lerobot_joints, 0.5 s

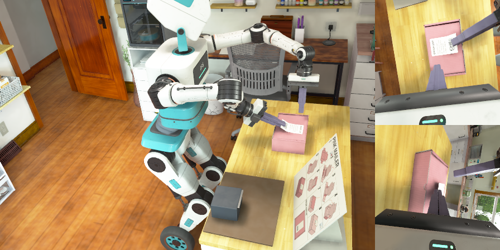R joints 106 12 -131 123 -162 72 45, 507 -1 873, 82 25 -51, 53 0 85, 0. L joints 98 21 -100 64 -70 77 -49, 582 82 905, 2 -24 -97, -100 -1 -1, 0. Torso joints 303. Base. Camera 641 -1372 1846, -33 75 -57, 94 33 -11
{"right_j1.pos": 105.8, "right_j2.pos": 11.8, "right_j3.pos": -130.9, "right_j4.pos": 123.2, "right_j5.pos": -162.1, "right_j6.pos": 72.0, "right_j7.pos": 45.0, "right_grip.pos": 0, "left_j1.pos": 98.5, "left_j2.pos": 20.9, "left_j3.pos": -100.0, "left_j4.pos": 64.4, "left_j5.pos": -69.9, "left_j6.pos": 77.1, "left_j7.pos": -48.5, "left_grip.pos": 0, "t1.pos": 302.7, "forward.pos": 0.0, "left.pos": 0.0, "turn_left.pos": 0.0}

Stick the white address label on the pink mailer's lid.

{"right_j1.pos": 105.9, "right_j2.pos": 11.8, "right_j3.pos": -130.8, "right_j4.pos": 123.3, "right_j5.pos": -162.0, "right_j6.pos": 71.9, "right_j7.pos": 44.9, "right_grip.pos": 0, "left_j1.pos": 96.7, "left_j2.pos": 13.6, "left_j3.pos": -99.8, "left_j4.pos": 59.6, "left_j5.pos": -70.6, "left_j6.pos": 75.9, "left_j7.pos": -46.7, "left_grip.pos": 0, "t1.pos": 302.7, "forward.pos": -0.1, "left.pos": 0.0, "turn_left.pos": 0.0}
